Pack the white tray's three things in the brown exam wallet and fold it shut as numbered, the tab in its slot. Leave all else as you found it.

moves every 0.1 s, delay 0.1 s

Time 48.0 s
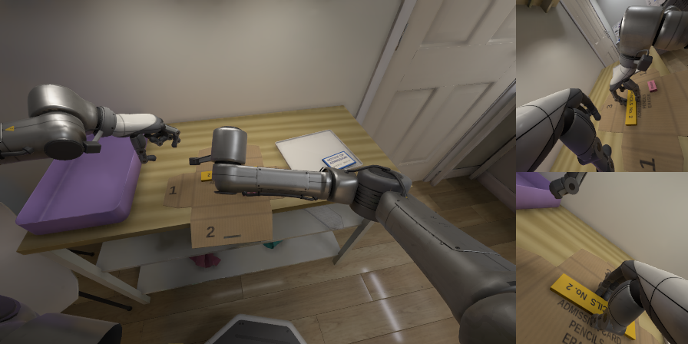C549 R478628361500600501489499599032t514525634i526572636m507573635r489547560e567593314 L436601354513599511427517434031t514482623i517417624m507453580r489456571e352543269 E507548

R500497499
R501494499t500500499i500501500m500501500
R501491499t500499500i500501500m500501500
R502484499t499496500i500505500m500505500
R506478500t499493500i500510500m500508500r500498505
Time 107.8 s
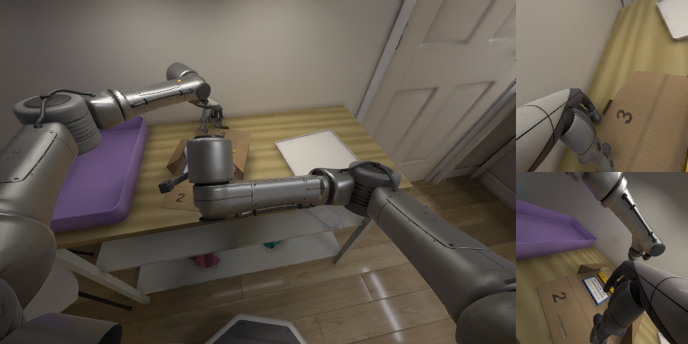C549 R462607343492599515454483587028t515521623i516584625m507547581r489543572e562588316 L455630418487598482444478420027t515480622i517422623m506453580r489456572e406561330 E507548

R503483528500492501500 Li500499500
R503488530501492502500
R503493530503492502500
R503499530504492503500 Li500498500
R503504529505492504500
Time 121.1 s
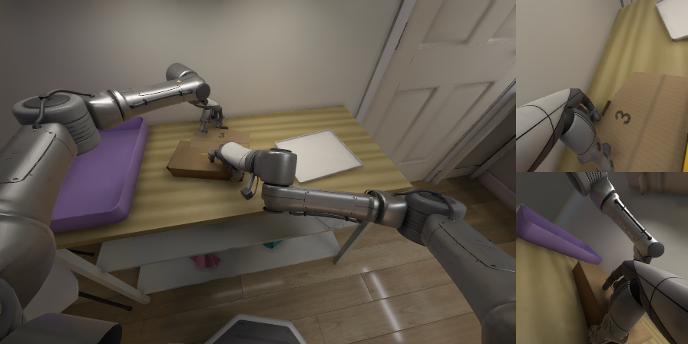C549 R473622356465589529430455556047t512508633i516596634m507547581r489543572e592601303 L455630418487598482444478420028t515480622i516418623m506453580r489456572e406561330 E507548

R500506501
R500503500
Ri501495500
R500501499499500499500i501494501 Li500498501
hold
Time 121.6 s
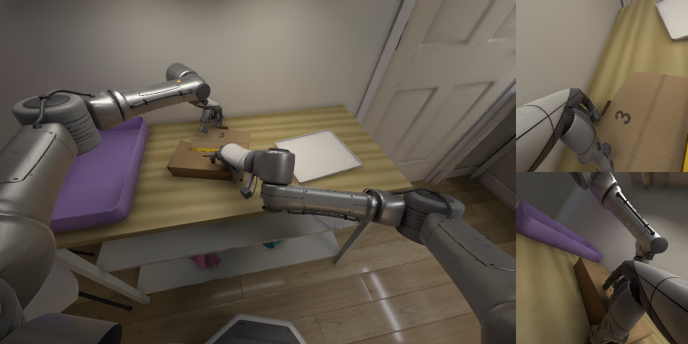C549 R473623357467590527430457557047t512508633i516596634m507547581r489543572e592600304 L455630418487598482444478420028t515480622i516418623m506453580r489456572e406561330 E507548

hold
R500502499i501493500
hold
Ri502493500
Ri502492501
hold
Ri501491501 Li499498501
hold
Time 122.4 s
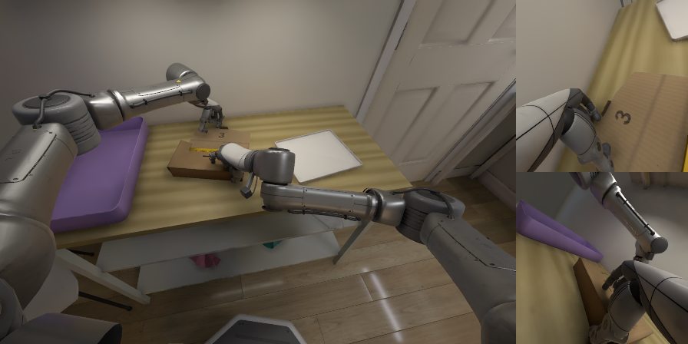C549 R473623357467590528430457557047t512508633i516595635m507547581r489543572e592600304 L455630418487598482444478420028t515480622i516419623m506453580r489456572e406561330 E507548

L500500498
Ri501491500 L499500496500498501500
L498499495499497500500
Ri501490500 L498497495499498500500
L499494497i500501501
L500491498
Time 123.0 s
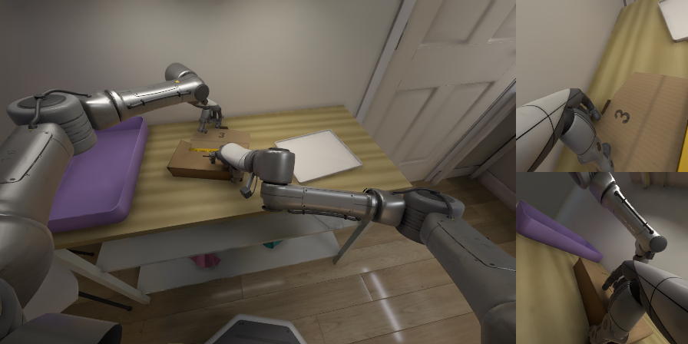C549 R473623357467590527430457557047t512508633i516595634m507547581r489543572e592600304 L454629417488597481446478419030t515480622i516415625m506453580r489456572e404560329 E507548

Rt500501501 L501488498i500504499
Ri501490500 L501486497i501505499
L501483496
Rt500501500i501489500 L500481494i501506498
L500481493i501507498
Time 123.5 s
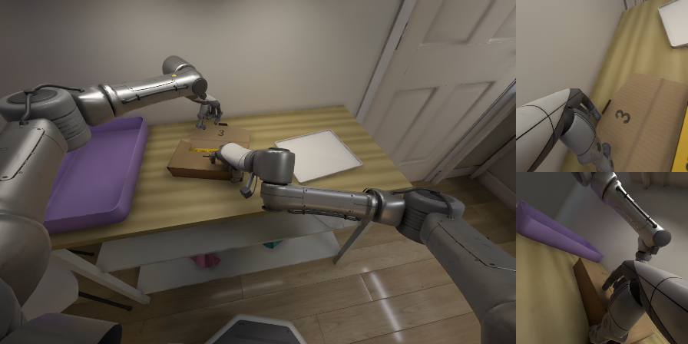C549 R473623357467590527430457557047t512508634i516595634m507547581r489543572e592600304 L454622416488597481447478419030t515480622i516415625m506453580r489456572e402556329 E507548

L500482492
Ri502489500 L500485492i501508498
Rt500502499
Ri502488500 Li501508498
Li501508498
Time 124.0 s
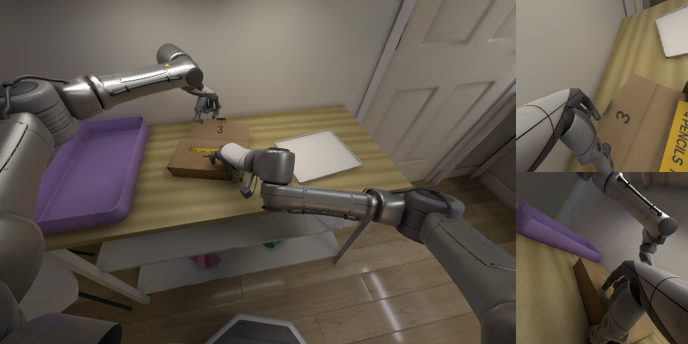C549 R473623357467590527430457557047t512508633i516594634m507547581r489543572e592600304 L454615414488598481447478418029t515480622i516417624m506453580r489456572e399554328 E507548

Li501508498
Ri501488500 Li501509498
Li501509499
hold
Rt500501500
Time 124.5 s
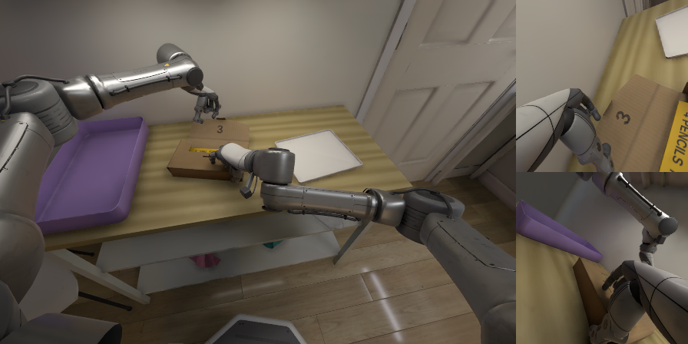C549 R473623357466590527430457557046t512508633i517594634m507547581r489543572e592600304 L454615414488598481447478418028t515480622i516418623m506453580r489456572e399554328 E507548

Ri501487500 L500500497
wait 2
L499493492
L498485486i501509499e491490495
L498480480e487486493
L497480476
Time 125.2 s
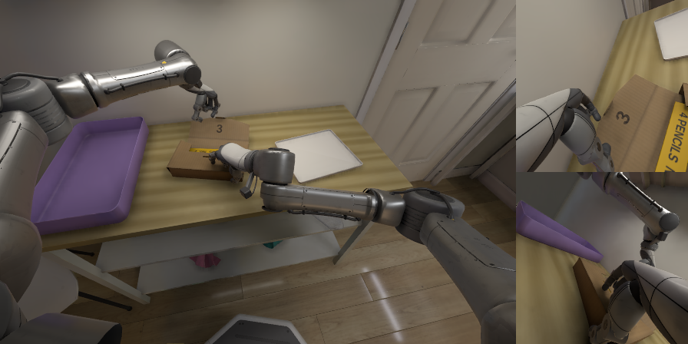C549 R473623357466590527430457557046t512508633i516594635m507547581r489543572e592601304 L453611411488598482446478418028t515480622i517419623m506453580r489456572e395550325 E507548

L498481474i500500499
L499480473i499494500
L498484471i499493501
Ri501488499 L497488470500501500500
L497494469500504500500
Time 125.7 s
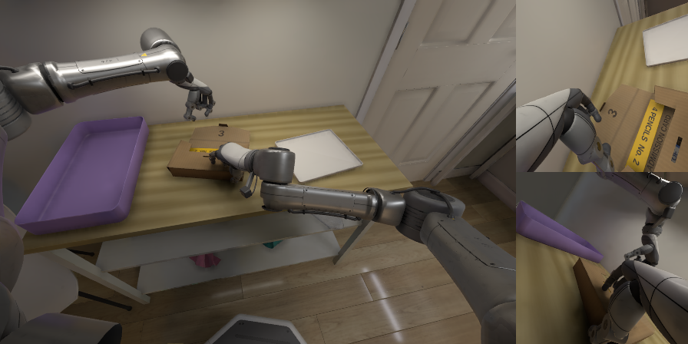C549 R473623357466590527430457557046t512508633i516593635m507547581r489543572e592600304 L452602397488598482446478419027t515480622i517420623m506453580r489456572e384544318 E507548

Rt500501501 L496498468499508500500
Rt500502501 L495503469499511500500
L495507470499513500500
L496512472500513500500
Ri500489500 L496514475500513499500e488502488
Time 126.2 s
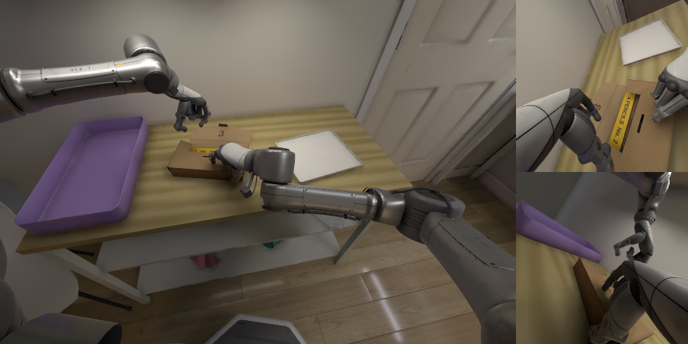C549 R473623357467590527430457557045t512508634i516593634m507547581r489543572e592600304 L449603381484598484433478429028t515480622i517419623m506453580r489456572e375544310 E507548

L497517479500512498500e489504489
R501503499500500499500t500501500 L497517484501510497500e492504491
R501502499502500502500 L498516488502508498500e494505493
R501501498503500504500i501490501 L499513491501506498500e494507494
Re501506494 L500506495
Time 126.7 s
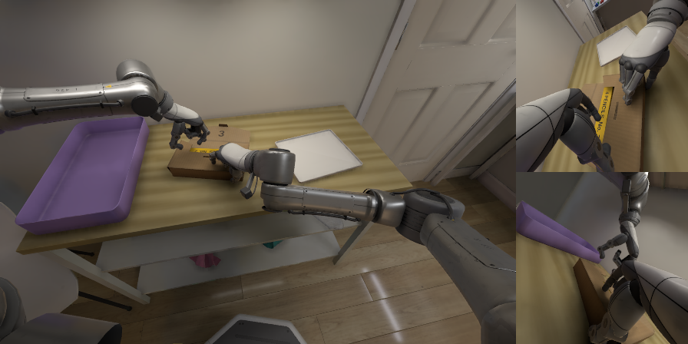C549 R473622357464589529431454556044t512508634i516591634m507547581r489543572e593603302 L447612372485598490420482443028t515480622i517419623m506453580r489456572e370545304 E507548

Rt500501500i501494500 L500502497500501500500
Ri501495500
Ri501496500
Ri501497500
Rt500500499
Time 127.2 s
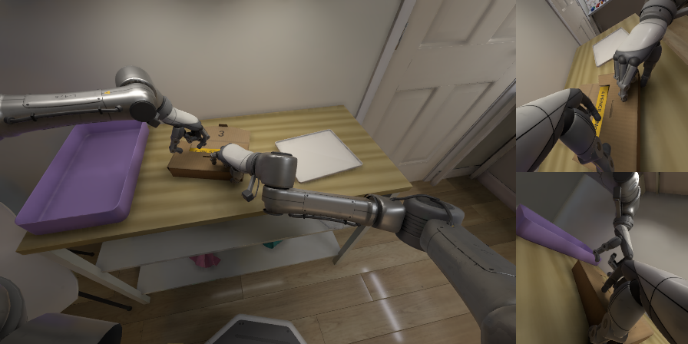C549 R473623357463588530432452555044t512508633i516590635m507547581r489543572e592604302 L447614371485598490419482444028t515480622i517419623m506453580r489456572e370547304 E507548

R500501499500500500500i501498499
Ri501499500
Ri501499500
Ri501500500
Rt500500501i501500500
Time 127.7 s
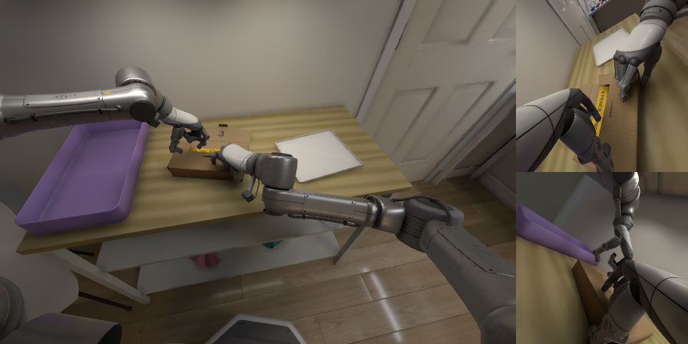C549 R473623357463588531432452555045t512508633i516590635m507547581r489543572e593604301 L447614371485598490419482444028t515480622i517419623m506453580r489456572e370547304 E507548

Ri501501500
L501499502500499500500
Rt500501500i500501500 L502499511500497500500
Ri500501500 L504499522500494501500
L506498534499491501500e520505523
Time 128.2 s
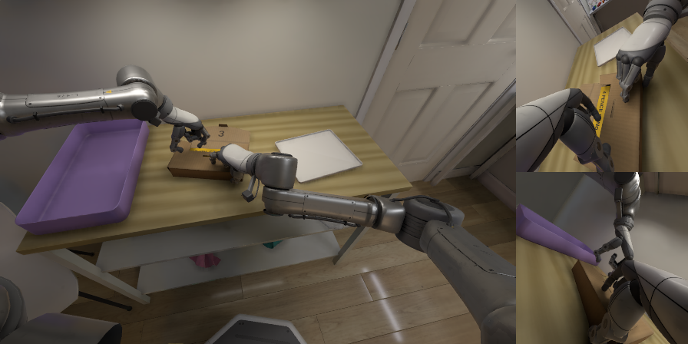C549 R473623357463588531432452555045t512508633i517592634m507547581r489543572e593604301 L447614375486598489421482442028t515480622i517419623m506453580r489456572e372548307 E507548

L507498543499489501500e527504528
Ri500501501 L507498548499488502500
L508498548499487502500
L508499547500487502500
L507502546500488502500
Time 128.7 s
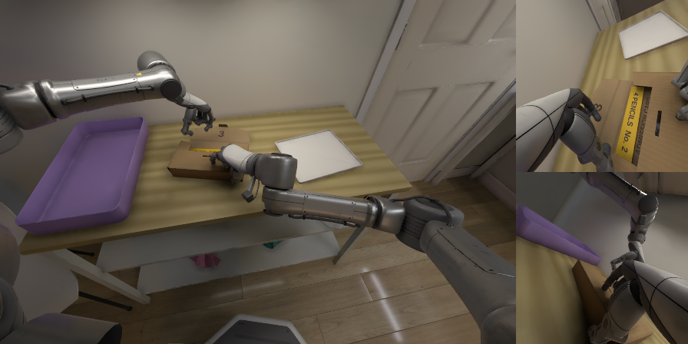C549 R473623357463588531432452555046t512508633i517593635m507547581r489543572e592604301 L451614398487598483435478427028t515480622i517419623m506453580r489456572e388551321 E507548

Ri500501500 L506506543501491501500
L505511538502493501500
Rt500499500 L504518528
L503521519501498501500
Ri500500499 L501520511
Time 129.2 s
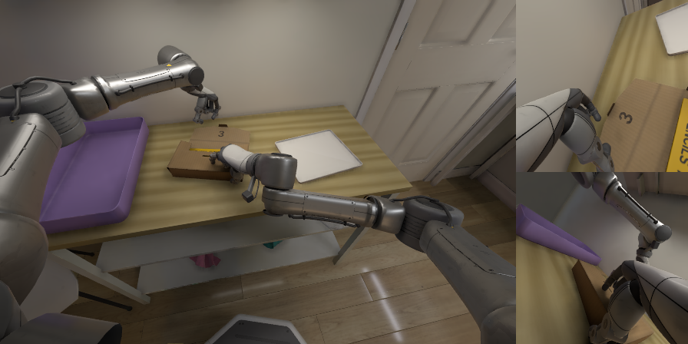C549 R473623357463588531432452555046t512508633i516594635m507547581r489543572e592604301 L453620418488597480446477419028t515480622i517419623m506453580r489456572e405557330 E507548

Ri499500499 L500516505e511508503
L500508501
R500500499
Ri500499500 L501499499501500500500
hold
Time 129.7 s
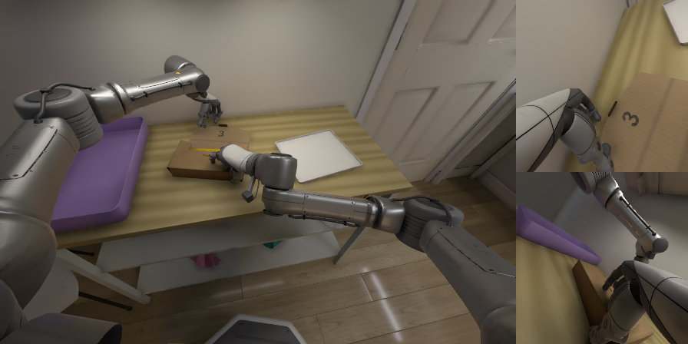C549 R473623357463588531432452555047t512508633i516595634m507547581r489543572e592604301 L453625421487597481446477419028t515480622i517419623m506453580r489456572e407559331 E507548

Ri500499501
hold
Ri501498501
hold
hold
L500503498
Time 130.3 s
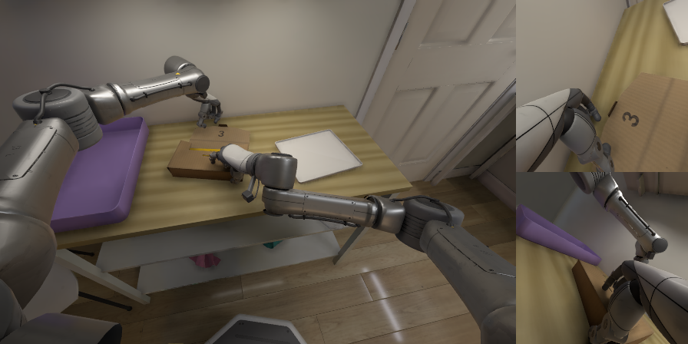C549 R473623357463588531432452555047t512508633i516594635m507547581r489543572e592604301 L453626421488597481446478419028t515480622i517419623m506453580r489456572e407559331 E507548

L500508497
L500510496
Ri500498500 L501508496
L500504495
L500501492
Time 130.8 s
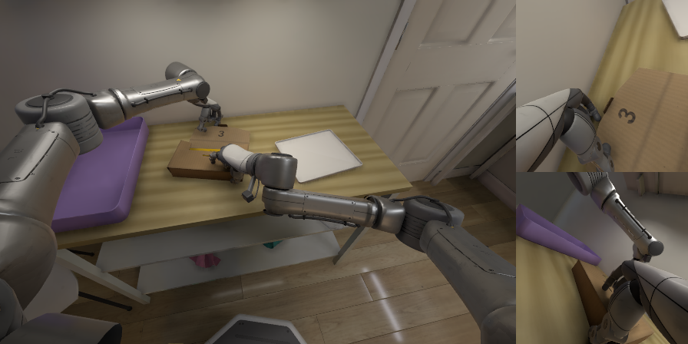C549 R473623357463588531432452555047t512507633i516594635m507547581r489543572e592604301 L453630419488597481446478419028t515480622i517419623m506453580r489456572e406561330 E507548

Rt500501500 L499500490
Ri501498500 L499500490
Ri501497500 L500500491
L500500491
Li500499501
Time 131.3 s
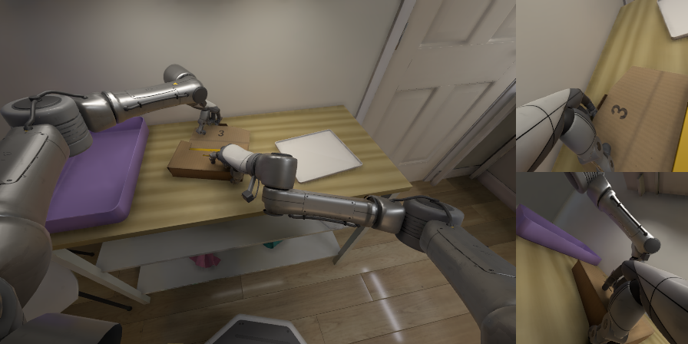C549 R473623357463588531432452555047t512508633i516594634m507547581r489543572e592604301 L453630415488598482446478419028t515480622i517419623m506453580r489456572e401561328 E507548

hold
hold
Ri500497500
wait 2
L500492497
L500484495
Rt500501500 L500477493
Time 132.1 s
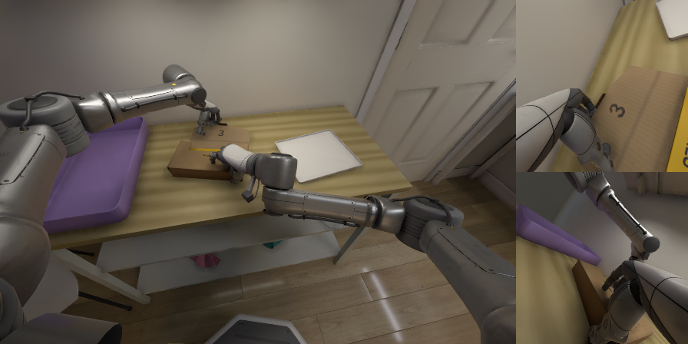C549 R473623357463588531432452555046t512508633i516594634m507547581r489543572e592604301 L453628414488597481446478419028t515480622i517418624m506453580r489456572e400559328 E507548

L500474491e493485497
L500472488
Ri500497501 L499470484i500501499
L499471479
L499473475i500502499
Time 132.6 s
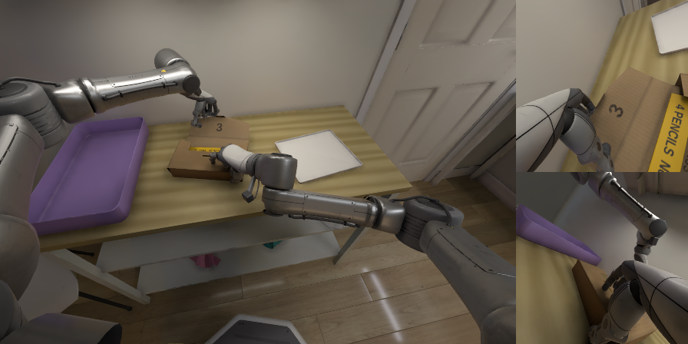C549 R473623357462587531432452555046t512508633i516594635m507547581r489543572e592604301 L452613407487598482446478419029t515480622i516417624m506453580r489456572e392551324 E507548

L498477471i500503499
L498481468
Rt500502500 L498485467499501500500i500504499
L497489466499504500500e482490485
L496494466499509500500i500503500e483492485
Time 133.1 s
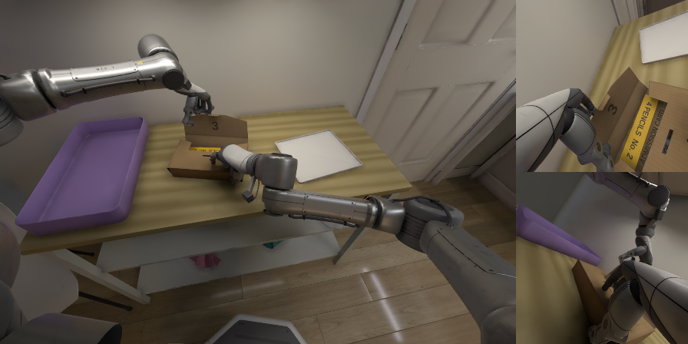C549 R473623357462587531432452555046t512508633i516593635m507547581r489543572e592604301 L451604392487598482445478419028t515480622i516418623m506453580r489456572e381545315 E507548

L496500467499514500500e484496485
Ri500497499 L496507469499515499500e486498486
Ri501497499 L497512471500515499500e486503486
L497515476501513498500e488505488
L497518481501511498500e491507490
